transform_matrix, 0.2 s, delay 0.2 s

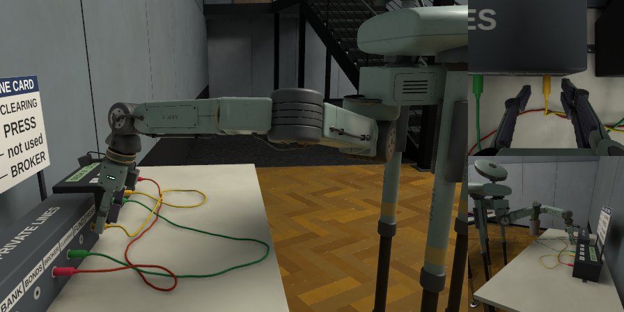R 867 117 67, 32 0 -95, 1 -100 0, 55. Base. Camera 567 922 417, 0 -97 -25, -100 1 -2
matrix: 0.946 0.009 0.324 0.867 0.009 -1.000 0.003 0.117 0.324 0.000 -0.946 0.067; gripper: 0.055
base: 0.000 0.000 0.000

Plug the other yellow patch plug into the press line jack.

matrix: 0.946 0.009 0.324 0.856 0.008 -1.000 0.003 0.117 0.324 0.000 -0.946 0.101
